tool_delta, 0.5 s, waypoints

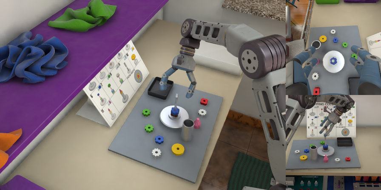R 133 777 804, -25 79 -55, -91 1 42, 92, tips 18 -54 147, 18 54 147, -18 54 147, -18 -54 147. Base. Camera 1821, 0 71 71, 100 1 0

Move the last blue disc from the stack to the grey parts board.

R480500526500500500485t500509500i500491500m500491500r500509500 B500500500
